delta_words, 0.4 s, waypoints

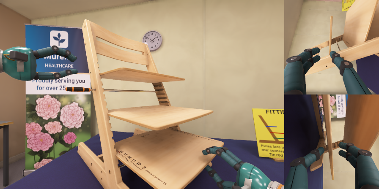R 228 225 399, -46 -2 89, 1 -100 -2, 37, tips 0 -28 145, 12 26 146, -12 26 146. L -242 -84 395, 73 0 68, -1 100 1, 24, tips 0 4 152, 12 -38 147, -12 -38 147. Base. Head -3 0. Camera 374, 0 0 100, 100 0 0

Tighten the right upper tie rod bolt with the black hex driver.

R right 19 up 25 near 36 tipaway 0 close 1t500500500i500500500m500500500 L right 0 close 1i500500500m500500500 B500500500
